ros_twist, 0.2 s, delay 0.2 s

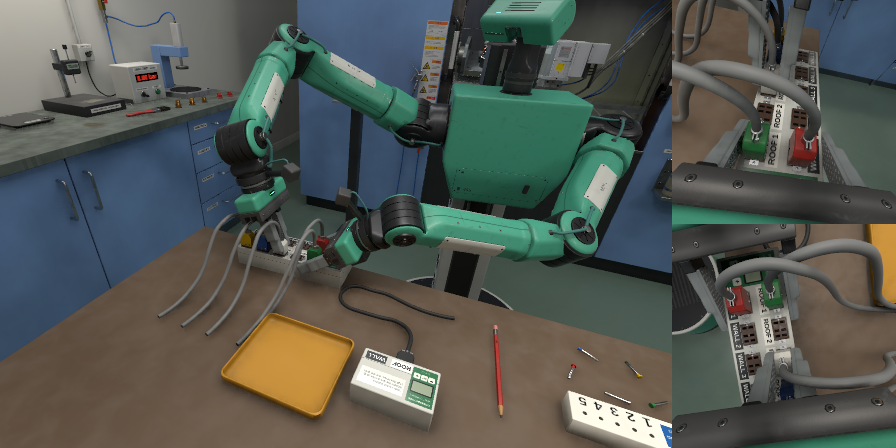R 585 -465 66, 3 32 -95, 100 -9 0, 17. L 566 -404 35, -8 -81 -58, -100 10 0, 78. Camera 1148 -218 460, -85 -20 -50, -25 97 3

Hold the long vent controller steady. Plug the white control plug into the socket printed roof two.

right_twist: {linear: {x: -0.001, y: -0.003, z: 0.013}, angular: {x: 0.00, y: 0.00, z: 0.00}}
right_gripper: {position: 0.000}
left_twist: {linear: {x: 0.000, y: 0.000, z: 0.000}, angular: {x: 0.00, y: 0.00, z: 0.00}}
left_gripper: {position: 0.068}
